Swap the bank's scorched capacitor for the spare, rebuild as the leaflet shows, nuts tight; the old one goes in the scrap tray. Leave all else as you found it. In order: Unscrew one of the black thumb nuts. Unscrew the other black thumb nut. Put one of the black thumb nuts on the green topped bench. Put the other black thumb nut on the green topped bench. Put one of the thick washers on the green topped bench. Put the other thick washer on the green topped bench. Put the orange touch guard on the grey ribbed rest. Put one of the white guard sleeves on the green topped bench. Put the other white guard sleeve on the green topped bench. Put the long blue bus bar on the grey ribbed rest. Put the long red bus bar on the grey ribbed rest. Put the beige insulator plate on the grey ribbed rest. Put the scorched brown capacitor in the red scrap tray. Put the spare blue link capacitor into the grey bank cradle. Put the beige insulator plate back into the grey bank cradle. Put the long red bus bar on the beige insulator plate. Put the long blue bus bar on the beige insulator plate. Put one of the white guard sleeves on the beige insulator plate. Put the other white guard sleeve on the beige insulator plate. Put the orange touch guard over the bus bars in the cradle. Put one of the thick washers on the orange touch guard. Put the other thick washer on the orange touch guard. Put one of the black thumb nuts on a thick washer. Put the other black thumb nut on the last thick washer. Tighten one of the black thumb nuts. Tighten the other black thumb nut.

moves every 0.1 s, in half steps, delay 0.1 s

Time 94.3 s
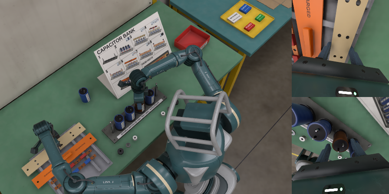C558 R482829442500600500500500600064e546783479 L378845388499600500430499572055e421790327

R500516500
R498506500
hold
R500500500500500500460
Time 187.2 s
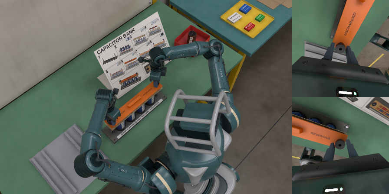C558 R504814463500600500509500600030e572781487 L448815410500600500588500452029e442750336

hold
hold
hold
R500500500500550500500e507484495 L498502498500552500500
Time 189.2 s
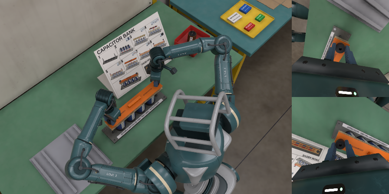C558 R503814463499600500462500408028e578762477 L448815409499600500430499572028e426773339

R504502499500616498500 L501500504497618496500
R504502499500616498500 L503500504498620498500
R502500500500618498500e500468474 L503500504498620498500e493520509
R502500500500618498500 L502500502497618496500
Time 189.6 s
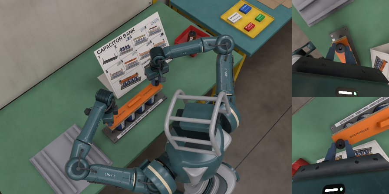C558 R503814463499600500404499472028e578755472 L448815409499600501512499599028e424777340

R502500500500616498500 L502500502497618496500
R502500500500616498500e498484484 L502500502498620498500e495516509
R502500500500618498500e495498497 L502500502498618498500e500498502
R502500500499618496500 L500500500498618498500e502496500
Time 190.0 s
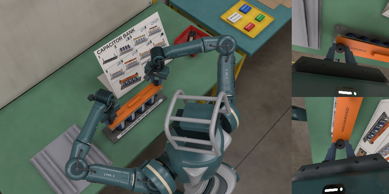C558 R503814463499600500418499557028e579751469 L448815409500600500585500553028e423780341

R502500500499608496510 L500500500498610500510
R500500500500568498508 L500500500500568500508
R500500500500524498500 L500500500500524500500
hold
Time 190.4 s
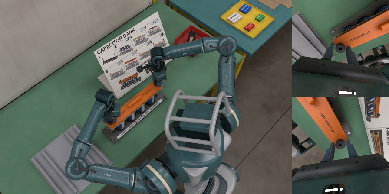C558 R504814463499600500458500591036e578748465 L448815409500600500600500502036e423781342

hold
hold
R500500500500450500500 L500500500500450500500
R500500500500400500500 L500500500500400500500e505482493
R500502502498384500500 L500500500500384500500
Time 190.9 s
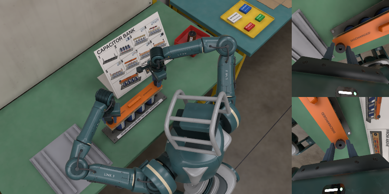C558 R503814463500600500436500577036e578751469 L448815409500600500596500528036e423780341

R500500500498384500500 L500500500500384502500
R500500500500384500500 L500500500502382502500e509476493
R500500500500382502500 L500500500502382502500
R500500500498382502500 L500500500502384502500
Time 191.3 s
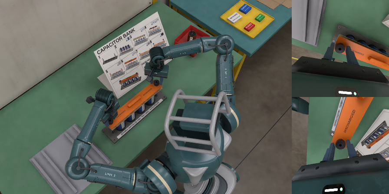C558 R503814463500600500400500499036e578758475 L448815409500600500538500592036e425775340

R500500500498384500500e497526519 L500500500500384500500e509480495
R500500500500384500500 L500500500500384500500
R500500500500382500500 L500500500502382502500
R500502500498382500500e496524515 L500500500502382502500e511476492
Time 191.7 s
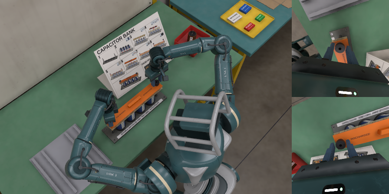C558 R504814463500600500439500421036e577765479 L448815409500600500453500588036e427771339

R500500500498384500500 L500500500500384502500
R502500498500384500500 L502498500500384502500
R500502500500384500500 L500500500500384502500e513476494
R500500500498384500500 L500500500502382502500
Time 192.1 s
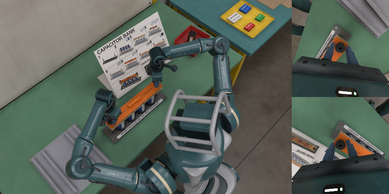C558 R504815462500600500523500403036e575770482 L448815409500600500402500518036e430766337

R500500500498382500500e497520509 L500500500502382502500
R500500500498382500500 L500500500500384502500e518474495
R500500500498384500500 L500500500500384502500
R500500500498384500500 L500498500500382502500e519470495
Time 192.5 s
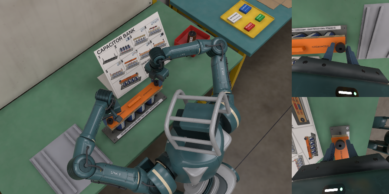C558 R504814462500600500590500457036e574775484 L448815409500600500424500435036e433760336

R500500500500382500500 L500500500502382502500
R500500500500382500500e495518507 L500500500502384502500
R500500500498384500500 L500500500500384502500
R500500500498384500500e498504502 L500498500500384502500e510488500
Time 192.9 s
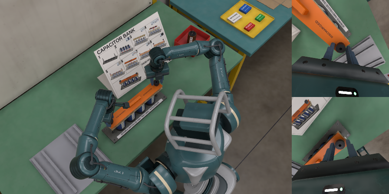C558 R504814463500600500590500543036e573779486 L448815409500600500503500400036e438754336

R500500500500382500500e502498500 L500500500500384502500e500502500
R500500500500382500500 L500502498500382502500
R500500500498392500464e495514505 L500500500500390502463
R500500500498432500500 L500498502502432502500
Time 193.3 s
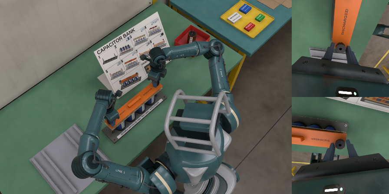C558 R504814463500600500524500597036e572781486 L448815409500600500579500439036e440752336

L500500500
L500500500500498500500
hold
hold
R500502500502550500500 L500500500500550498500
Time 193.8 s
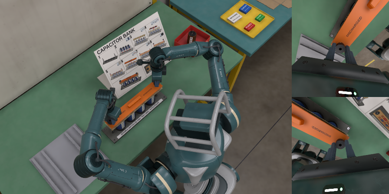C558 R504814462500600499505501600028e572781487 L448815409500600500590500456028e441751336

R500502500502598500500 L500500500500600498500
R500502500502616500500e507478493 L500500500498616498500
R500502502502618498500 L500500500497616496500
R500502502502616498500 L498500500497616496500
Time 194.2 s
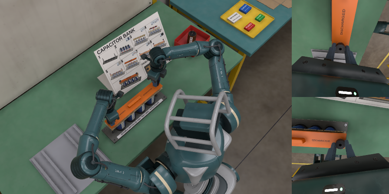C558 R504814462499600499568501573028e573777485 L448815409499600501540501408028e435758336

R500502502502616498500e507478491 L498500502498616498500
R500502502502618498500 L498500502498616498500
R501502504502618498500 L498500502498618498500e487522508
R503502504502618498500e504474487 L498500502498618498500
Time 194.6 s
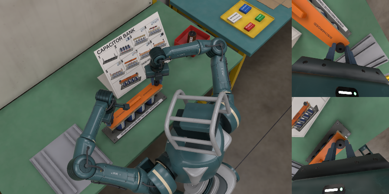C558 R503814462499600499600501493028e575773484 L448815409500600501454501411028e431764336

R503502504501618496500 L498500502498616500500
R503502504501616496500 L498500502498616500500
R503502504501616496500e504474487 L498500502498618500500e489520510
R504502501500618498500 L498500502498618500500
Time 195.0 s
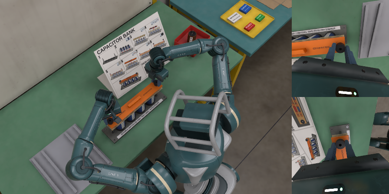C558 R503814462499600500558501418028e576768481 L448815409500600500402500480028e428769338

R504502501500618498500 L498500502498616498500
R504502501499616496500e504472483 L500500502498616498500e491518507
R504502501499618496500 L500500502500618498500
R504502501500618498500 L501500504500618498500
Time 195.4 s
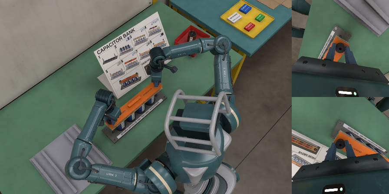C558 R503814463499600500472500404028e577762478 L448815409500600500423500564028e425774339

R504502499500616498500e503472479 L500500502498616498500e493518509
R504502499500616498500 L500500502498616498500
R504502499500618498500 L500500502498618498500
R504502499500618498500e500468472 L500500502496618499500e496516511
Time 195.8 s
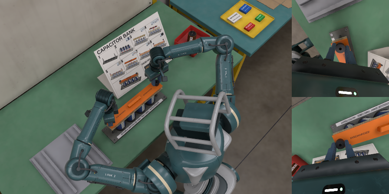C558 R503814463499600500408499461028e578756473 L448815409499600501501499600028e424778340

R502502498499616496500 L500500502496616499500
R502502498499616496500e495480482 L500500502496616499500e499506508
R502502498500616498500 L500500502496618499500e501496504
R502502498500618498500 L500500502498618500500
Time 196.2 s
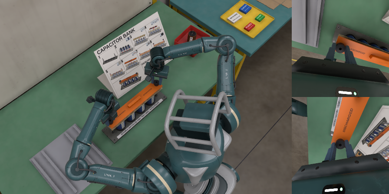C558 R503815463499600500412499547028e578750468 L448815409500600501579499562028e423780341

R500502498500610498510 L500500502498610500510e497510507
R500502500500568498508 L500500502498568500508
L500502500498524500500
hold
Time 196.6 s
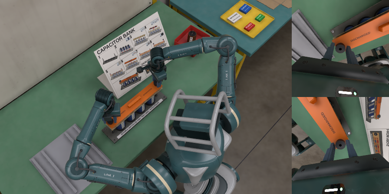C558 R504815463500600500458500591036e578746464 L448815409500600500600500503036e423782342

L500500500
R500498500500500500500
hold
R500500500
hold
R500500500500492500500 L500500500502492500500
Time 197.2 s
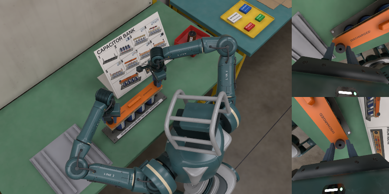C558 R504815463500600500458500591036e578746464 L448815409500600500600500502036e423782343

R500500498500452500500 L500500500502452500500
R500500498498408500500 L500500500500408502500
R500502502498390500500 L500500500500390502500e507478493
R500500502500386500500 L500500500502386502500
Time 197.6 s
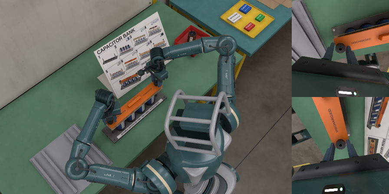C558 R504815463500600499421500562036e578752469 L448815409500600500588500547036e423779341

R500500500500386500500 L500500500502386500500
R500500500500386500500 L500500500500386500500e507480493
R500500502498386500500 L500500500500386502500
R500500500498386502500 L502498500502386502500
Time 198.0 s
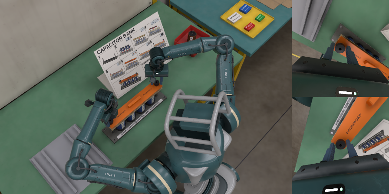C558 R504815463500600500402500480036e578759475 L448815409500600500521500598036e425775340

R500500500498386502500e498524516 L500500500502386502500e509480493
R500500500500386500500 L500500500500386502500
R500500500500386500500 L500500500500386502500
R500502500498388500500 L500500500502386502500e511478492
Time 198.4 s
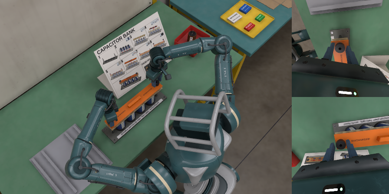C558 R504815463500600500453500412036e577764479 L448815409500600500439500579036e427771339

R500500500498388500500 L500500500502386502500
R500500498500386500500e496520511 L500500500502386502500e513476492
R500500500500386500500 L500500500502386502500
R500500500498386500500 L500498500502386502500
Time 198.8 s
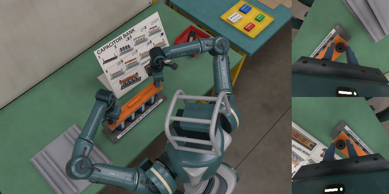C558 R504815463500600500536500407036e576770482 L448815409500600500400500504036e430766337

R500500500498386500500e496520511 L500500500500388502500e516474496
R500502500498386500500 L500500500500388500500
R500500500498386500500 L500500500502386502500
R500500500500386500500e495518507 L500500500500386502500e519472495
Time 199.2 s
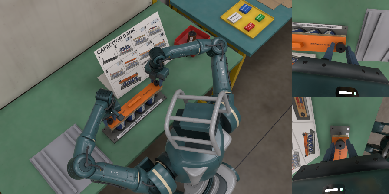C558 R504815463500600500595500467036e574775484 L448815409500600500432500427036e433761336

R500500500500386502500 L500500500500386502500
R500500500498394500464 L500498500502394502463
R500502500498434498500 L500500500500434500500
R500500500500476500500 L500500500500478500500
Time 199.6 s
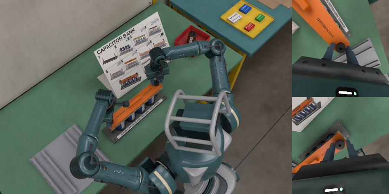C558 R504815463500600499589500545032e573779486 L448815409500600500505500400031e437756336

hold
hold
hold
R502500500500552500500e505484495 L500500502500550500500e494508501
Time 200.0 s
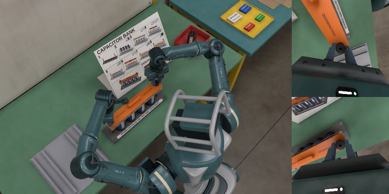C558 R503815463500600500587500549029e573779486 L448815409500600500509500400028e437756336

R502500500502602500500 L500500502500600498500
R502500500502618500500 L500500502500618498500
R502500500500620500500e509476491 L500500502498620498500
R502500500500620498500 L500500502498620498500
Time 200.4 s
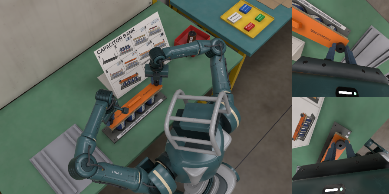C558 R503815463499600500595500470029e575774484 L448815409500600500434500424028e432761336

R502500500500620498500 L500500502498620498500e485524506
R502500500502618498500 L500500502498620498500
R502500500502618498500e506472485 L500500502498620498500
R502500500500618500500 L500500502500620498500e487522506
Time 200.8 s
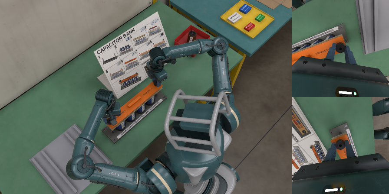C558 R503815463500600500535500407029e576769482 L448815409500600500400500504028e429767338

R502500500500618500500 L500500502500620498500
R502500500502618498500 L500500502500620498500
R500500500502616498500e504474483 L500500502497620496500e491522505
R502500500502616498500 L498500502497620496500
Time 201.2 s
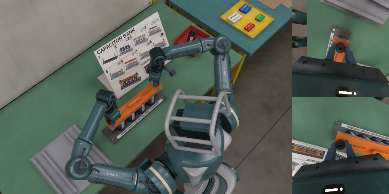C558 R503815462499600500450499414029e577764479 L448815409499600500440500580028e427771339

R502500502502618498500 L498500502499620496500
R502500502502620498500e503468477 L498500502500620498500e491520505
R502500502502622498500 L498500502500622498500
R500500502502622498500 L498500502498624498500
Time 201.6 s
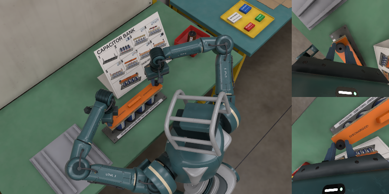C558 R503815462499600500401499485029e578758474 L448815409500600500523500597029e425776340

R500500502500620498500e500466472 L500500502498624498500e493518509
R503500504500622498500 L502500502498624500500
R502500502502612498500 L500500500498616500500
R502500500502570498500 L500500500498574500500
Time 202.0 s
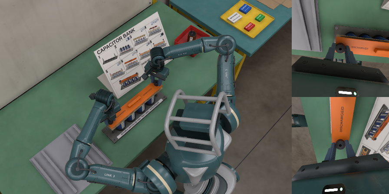C558 R503815463499600500424499565030e578751469 L448815409500600501590499543029e423780341

hold
L500500500498508500500
hold
hold
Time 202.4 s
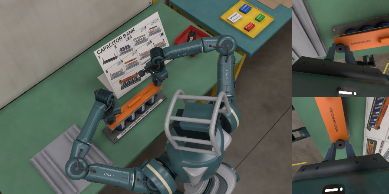C558 R504815463499600500432499573029e578750468 L448815409500600500594500533028e423781342

R500500500500536498500
R500500500500564498500
R500500500500546500500
hold
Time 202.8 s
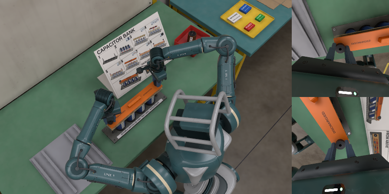C558 R503815463500600500455500589029e578748465 L448815409500600500594500533028e423781342

hold
R500500500500504500512 L500500500500502500511
hold
hold
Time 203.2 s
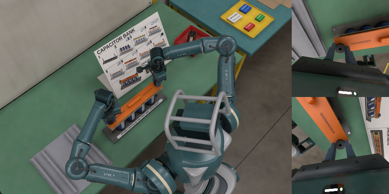C558 R504815463500600500457500590038e578748465 L448815409500600500594500533039e423781342

hold
R500496500
R500480500 L500492500
R500458500500500500512 L500480500e506484497
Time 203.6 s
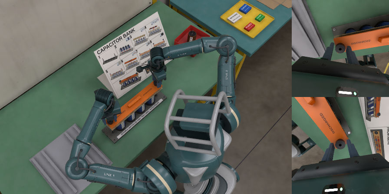C558 R504813463500600500457500590041e578748465 L448815409500600500595500532039e423781342

R504434499500490500500 L500462500500500500503e513464494
R512420498500476500529 L502450498500500500514e516458496
R528434496500448500500 L504442487500494500500e515462490
R541460492498420500528 L504442475500488500514e519458477
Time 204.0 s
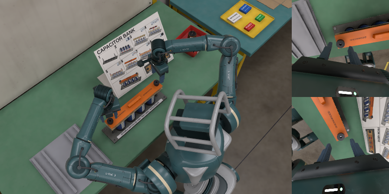C558 R507798462500600500439500579069e582746464 L448805408500600500594500534053e426773341

R551482490498402500500 L504450457500480502500e518460457
R555496490500394500528 L507464440500472502515e515468441
R555500490500390500500 L509480428500466500500e512484431
R555500490500390500514 L511492424500464500515e506502430
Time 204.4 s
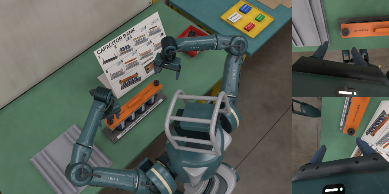C558 R518796460499600500401499513105e592754470 L450796396500600500585500552077e429766328

R553500490500392500500 L510498432500468500500e503510439
R549502491500398498500 L510500442498474500524
R539502492500422498500 L506500461498480500500
R525500494498450500500 L503500477500488500500
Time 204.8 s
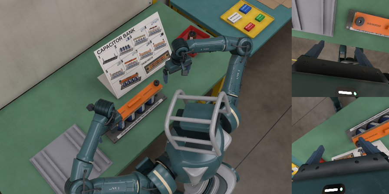C558 R529796458500600500418500443110e600761474 L452796383500600500573500569106e430768317

R512500498498474500500 L500500490
hold
R500500500 L500500500
hold
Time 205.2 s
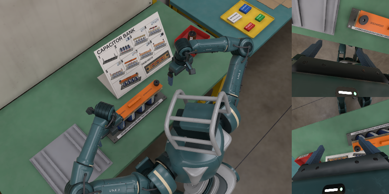C558 R531796458500600500425499434110e601763475 L452796382500600500571500570110e430769316

hold
hold
hold
hold
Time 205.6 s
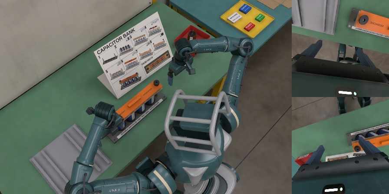C558 R531796458500600500425500434110e601763475 L452796382500600500572500570110e430769316

hold
hold
